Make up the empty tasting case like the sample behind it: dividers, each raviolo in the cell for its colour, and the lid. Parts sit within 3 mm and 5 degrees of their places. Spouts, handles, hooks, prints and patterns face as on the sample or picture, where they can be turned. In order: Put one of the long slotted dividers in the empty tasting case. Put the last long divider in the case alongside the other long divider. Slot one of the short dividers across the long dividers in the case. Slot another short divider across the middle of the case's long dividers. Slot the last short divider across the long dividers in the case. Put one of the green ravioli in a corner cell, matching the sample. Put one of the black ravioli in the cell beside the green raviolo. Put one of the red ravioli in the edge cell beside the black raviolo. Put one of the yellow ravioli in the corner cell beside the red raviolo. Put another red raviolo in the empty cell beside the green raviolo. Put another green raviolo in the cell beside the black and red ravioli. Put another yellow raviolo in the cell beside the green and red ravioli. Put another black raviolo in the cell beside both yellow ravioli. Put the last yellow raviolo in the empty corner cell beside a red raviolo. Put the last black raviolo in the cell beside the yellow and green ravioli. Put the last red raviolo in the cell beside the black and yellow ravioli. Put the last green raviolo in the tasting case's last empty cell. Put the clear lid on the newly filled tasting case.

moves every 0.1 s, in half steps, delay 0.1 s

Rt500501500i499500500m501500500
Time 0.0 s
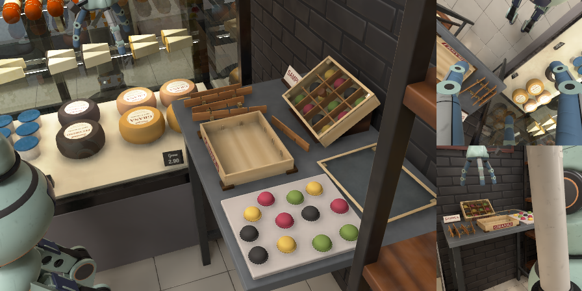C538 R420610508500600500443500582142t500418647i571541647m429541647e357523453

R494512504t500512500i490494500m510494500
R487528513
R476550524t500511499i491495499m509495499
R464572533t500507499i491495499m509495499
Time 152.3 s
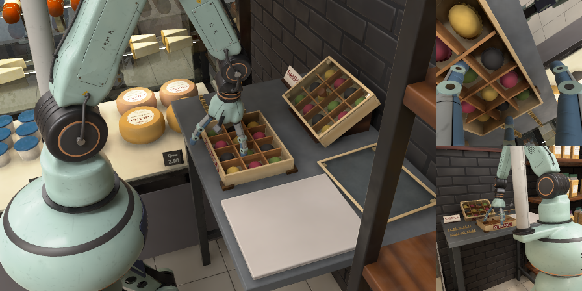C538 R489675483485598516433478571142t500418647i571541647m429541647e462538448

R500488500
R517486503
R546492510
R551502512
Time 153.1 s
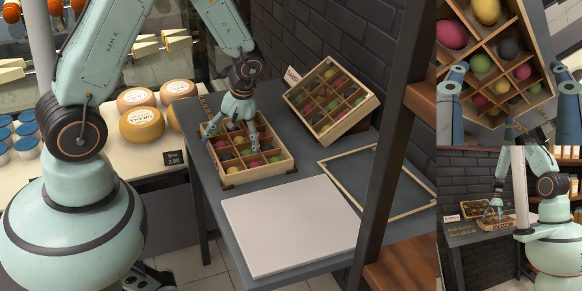C538 R497674485484598516433478571142t500418647i571541647m429541647e466541449

R496502502
R496500502
hold
R500496500
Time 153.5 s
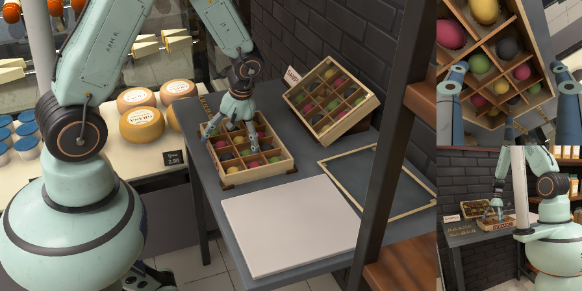C538 R496675485485598516433478571142t500418647i571541647m429541647e466541450

R500492500
R500480500
R500464500
R508456494497500497500
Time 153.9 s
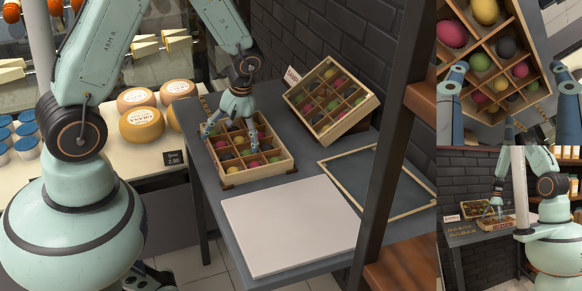C538 R497671485485598516433478571142t500418647i571541647m429541647e464539449

R525458487492500492500
R537462484485500487500
R538468483481500482500
R533474485482500484500
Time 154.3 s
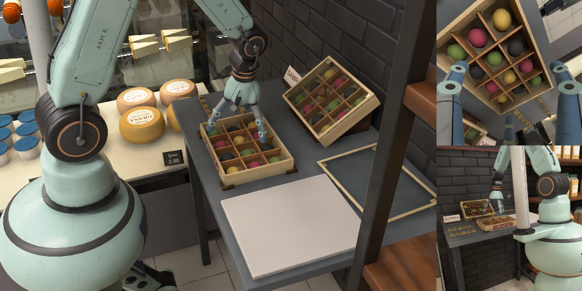C538 R502662482492599509431488572142t500418647i571541647m429541647e459536446

R524482489486500489500
R515490495492500492500
hold
R500500500499500498500
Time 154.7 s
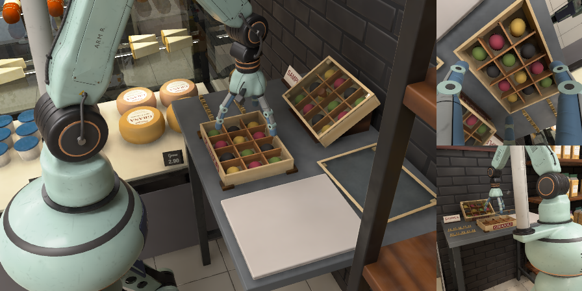C538 R507659480500600500431500572142t500418647i571541647m429541647e457534446

hold
hold
R481508502509500509500
R459518505519500518500
